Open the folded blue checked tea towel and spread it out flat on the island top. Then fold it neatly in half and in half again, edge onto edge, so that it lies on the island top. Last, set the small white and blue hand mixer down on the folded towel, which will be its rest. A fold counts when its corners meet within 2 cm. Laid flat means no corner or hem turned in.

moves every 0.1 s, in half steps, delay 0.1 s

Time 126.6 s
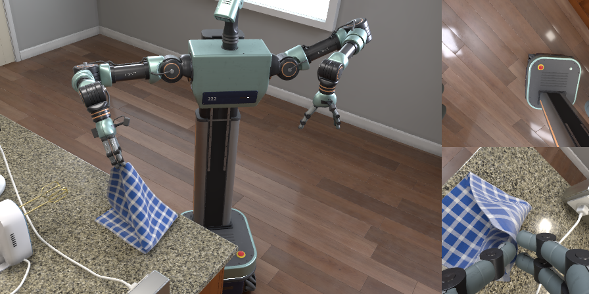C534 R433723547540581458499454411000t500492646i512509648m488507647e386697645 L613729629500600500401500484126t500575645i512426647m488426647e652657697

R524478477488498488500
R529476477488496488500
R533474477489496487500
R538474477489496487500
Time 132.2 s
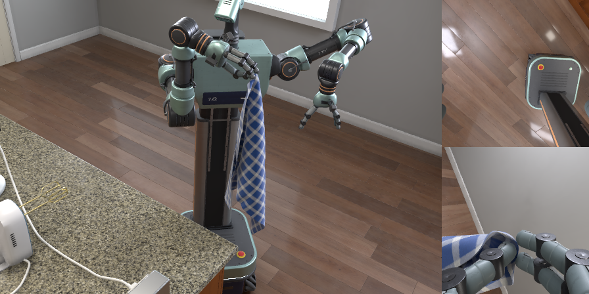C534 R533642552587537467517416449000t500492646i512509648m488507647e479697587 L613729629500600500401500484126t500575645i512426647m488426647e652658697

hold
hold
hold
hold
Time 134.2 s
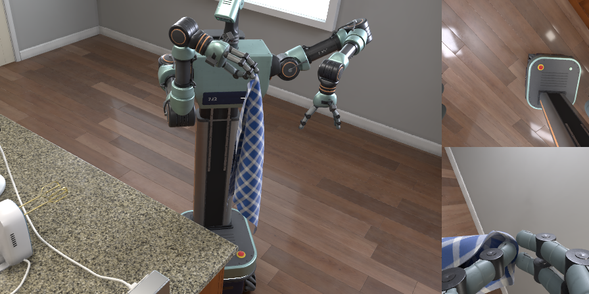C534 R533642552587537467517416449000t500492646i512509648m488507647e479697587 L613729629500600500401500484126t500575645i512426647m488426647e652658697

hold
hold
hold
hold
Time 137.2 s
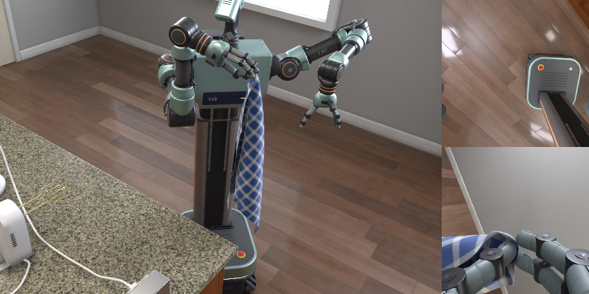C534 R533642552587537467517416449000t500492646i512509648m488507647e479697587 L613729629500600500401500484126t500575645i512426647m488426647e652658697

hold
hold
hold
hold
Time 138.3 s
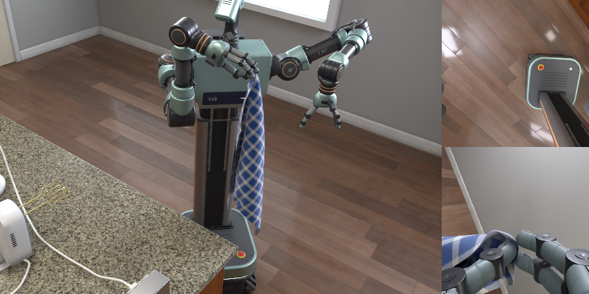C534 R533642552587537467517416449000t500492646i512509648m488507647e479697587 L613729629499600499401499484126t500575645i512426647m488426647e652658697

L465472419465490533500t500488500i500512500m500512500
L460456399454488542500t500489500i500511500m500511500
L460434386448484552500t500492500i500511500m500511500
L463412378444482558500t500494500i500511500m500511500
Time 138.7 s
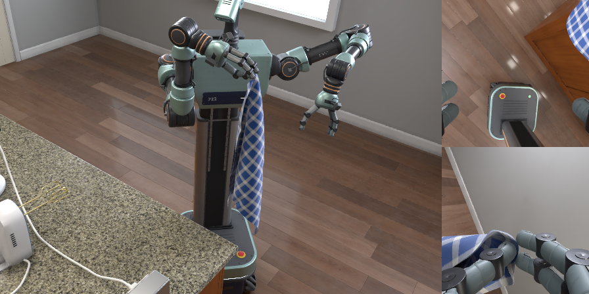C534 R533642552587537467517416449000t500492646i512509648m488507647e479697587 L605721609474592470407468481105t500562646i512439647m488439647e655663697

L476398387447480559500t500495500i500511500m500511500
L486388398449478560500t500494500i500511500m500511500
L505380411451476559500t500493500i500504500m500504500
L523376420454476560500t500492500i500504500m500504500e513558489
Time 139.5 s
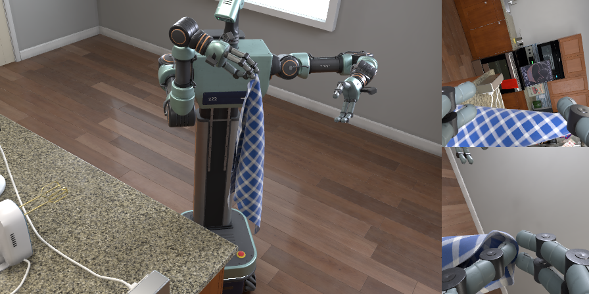C534 R533642552587537467517416449000t500492646i512509648m488507647e479697587 L610674569448512416470405505076t500549646i512456647m488456647e661689692

L547444482480484532500e499492503
L547450486483484528500t500495500e499494503
L545454492485486529500t500492499i500507499m500507499e501506497
L546462493487488528500t500500499i500501500m500501500e501508497
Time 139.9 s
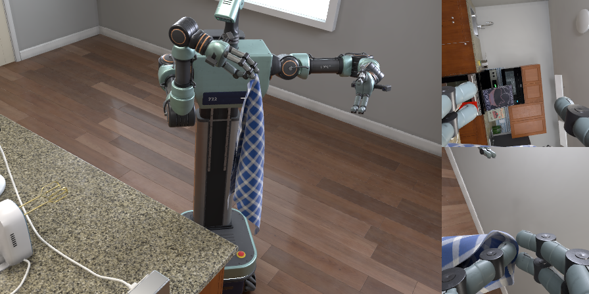C534 R533642552587537467517416449000t500492646i512509648m488507647e479697587 L621661564458488410493402516072t500545646i512456647m488456647e661691692

L542470495490490525500t500500499e500504500
L540476496492490524500t500502500e499504498
L538476500492490524500e500514496
L538476501492490524500
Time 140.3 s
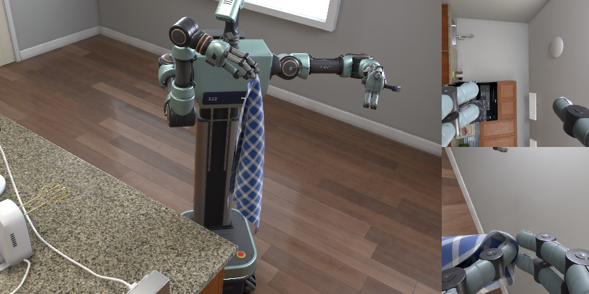C534 R533642552587537467517416449000t500492646i512509648m488507647e479697587 L631655562468475409510403523069t500544645i512458647m488458647e661692691

L541476502492490524500
L537482502493492523500
L528490502495494518500
L523494502497494512500
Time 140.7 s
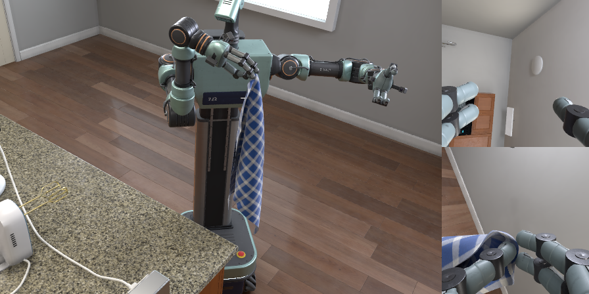C534 R533642552587537467517416449000t500492646i512509648m488507647e479697587 L640650561479466408525408529069t500544645i512457647m488457647e661697690

L521494503497494512500e501500502
L521494506498496514500e500492504
L521494507496496515500e500494504
L523494507496496515500
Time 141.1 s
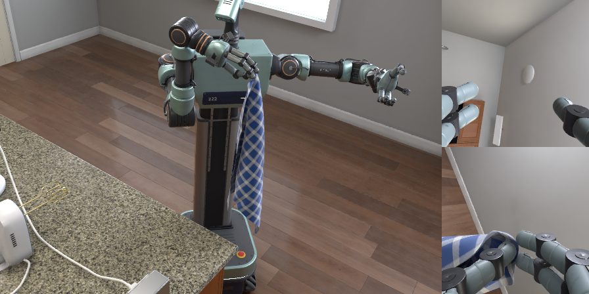C534 R533642552587537467517416449000t500492646i512509648m488507647e479697587 L645650561486463408532411531069t500544645i512457647m488457647e661698689

L522494505498496514500
L521496503498496514500
L521496503497496512500e499518494
L521496506497496512500e498520492
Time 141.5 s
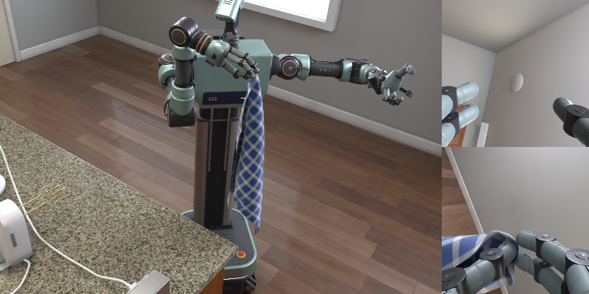C534 R533642552587537467517416449000t500492646i512509648m488507647e479697587 L651649561493460409540415534069t500544645i512457647m488457647e661697690

L521496506498494514500e498520492
L533498504498492519500
L580514501496488546500
L626536499496482573500
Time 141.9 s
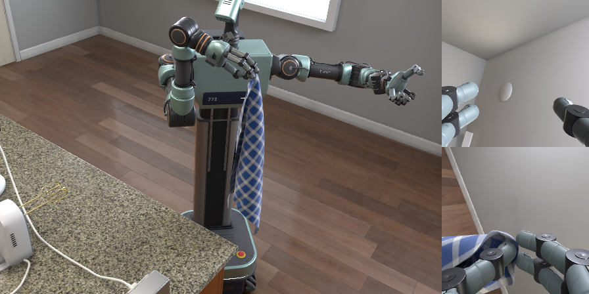C534 R533642552587537467517416449000t500492646i512509648m488507647e479697587 L659649560503458409550422538069t500544645i512457647m488457647e661701688

L640566494499482589500
L626592490502486595500
L604622485503492603500
L579644479504498609500
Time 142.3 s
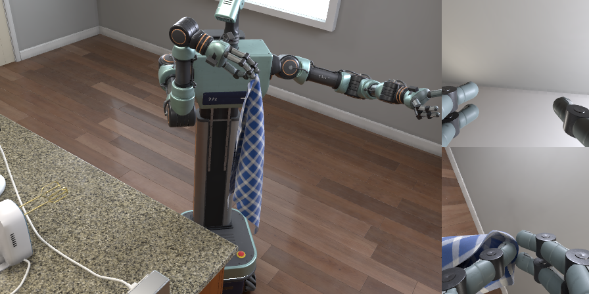C534 R533642552587537467517416449000t500492646i512509648m488507647e479697587 L689665558538473412583469546070t500544645i512457647m488457647e660711683

L548660475506504613500
L516666470505508615500
L483666464505512615500
L455658462506514613500
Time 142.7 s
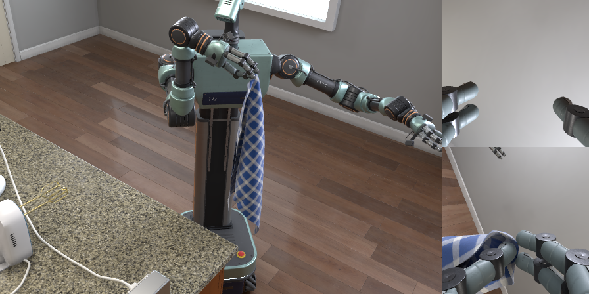C534 R533642552587537467517416449000t500492646i512509648m488507647e479697587 L698702551542512410581541543070t500544645i512457647m488457647e656722677

L429648463508516612500
L408636467511516606500
L397620475516518597500
L386610480518518591500
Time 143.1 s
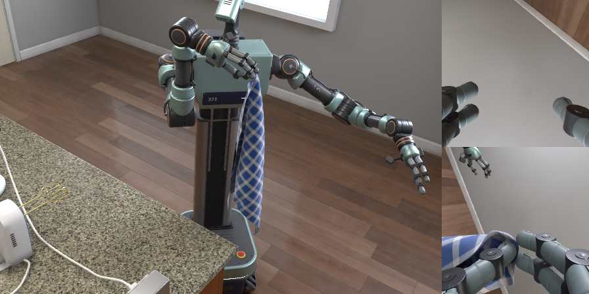C534 R533642552587537467517416449000t500492646i512509648m488507647e479697587 L681735543509540409531586541070t500544645i512457647m488457647e649733668

L376598487522520587500
L363586493526524585500
L358566500527526583500
L351552510529528582500
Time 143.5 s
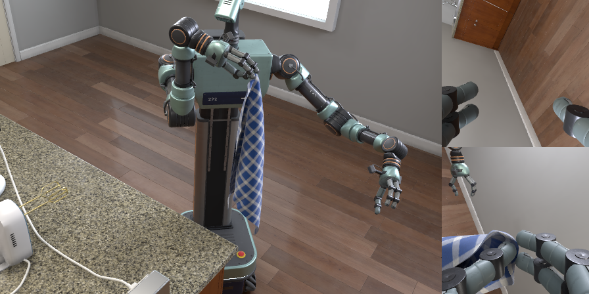C534 R533642552587537467517416449000t500492646i512509648m488507647e479697587 L653756540465547419481582555070t500544645i512457647m488457647e641741660

L347538519532532580500
L349524529535536576500
L348512540539542575500
L358502547540544568500
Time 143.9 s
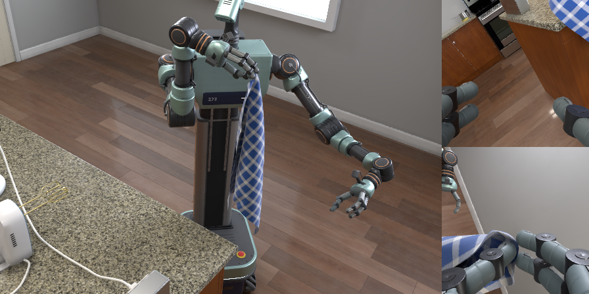C534 R533642552587537467517416449000t500492646i512509648m488507647e479697587 L619763545424530443459545579070t500544645i512457647m488457647e630747651

L376496551537544558500
L398494552533540546500
L423494544525534532500
L451494533517526521500
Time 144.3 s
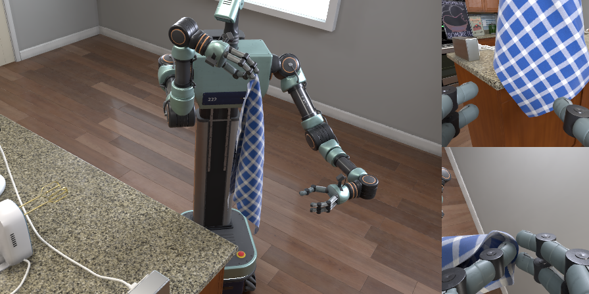C534 R533642552587537467517416449000t500492646i512509648m488507647e479697587 L594762556403505475475507597070t500544645i512457647m488457647e619751644

L476496519510514511500
L493498508
hold
hold
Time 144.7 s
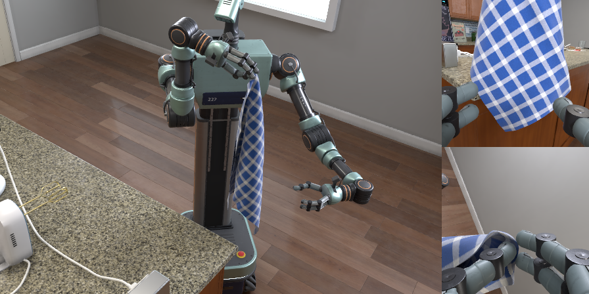C534 R533642552587537467517416449000t500492646i512509648m488507647e479697587 L589762559401500484484500599070t500544645i512457647m488457647e616751642

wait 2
L497496504
hold
L497496504
hold
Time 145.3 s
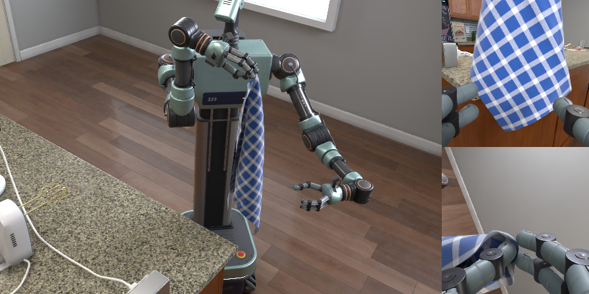C534 R533642552587537467517416449000t500492646i512509648m488507647e479697587 L589762559401500483483500599070t500544645i512457647m488457647e616752642

hold
R497498504503500501500
R497498504512504497500
R499498503522510491500
R499498503533516486500
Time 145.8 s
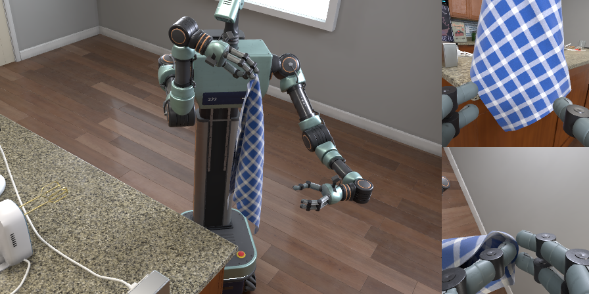C534 R533642552587538467514419444000t500492646i512509648m488507647e479697587 L589762559401500483483500599070t500544645i512457647m488457647e616752642

R497498504545520483500
R497498504555524480500
R497498504562526477500
R497498504563526474500
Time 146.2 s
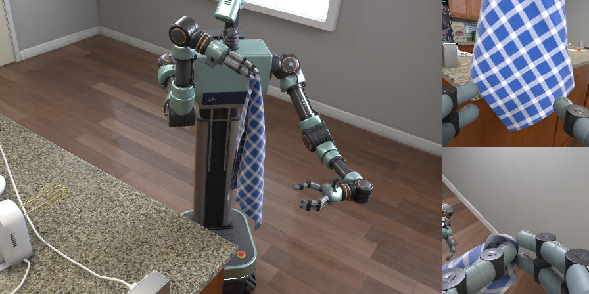C534 R533642552586538467494443418000t500492646i512509648m488507647e479697587 L589762559401500483483500599070t500544645i512457647m488457647e616752642

R497498504564528476500
R497496504562528477500
R498496505564528476500
R497498504564528476500
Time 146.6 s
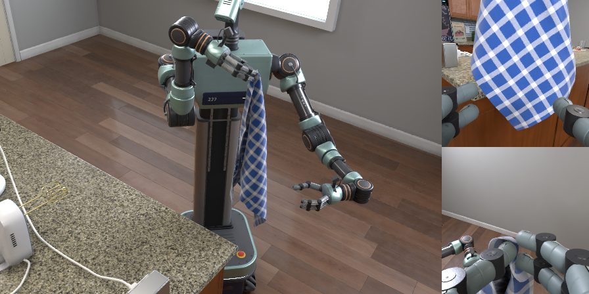C534 R533642552587538467469489406000t500493646i512509648m488507647e479697587 L589762559401500483483500599070t500544645i512457647m488457647e616752642

R497498504564528476500
R497498504564528476500
R499498503562528477500
R499498503562528477500
